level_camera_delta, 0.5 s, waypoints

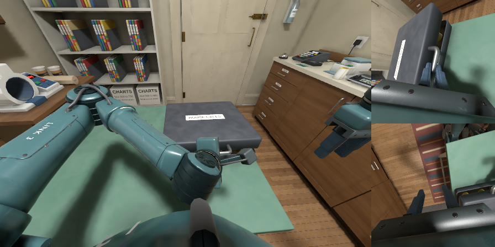R 354 248 187, -1 100 -1, -100 -1 -7, 44. L 93 324 239, 37 63 68, 6 72 -69, 12. Base. Head 6 40. Camera 416, 0 65 76, 100 0 0

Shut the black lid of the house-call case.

R500500500 L500504499499500501498 B500500500
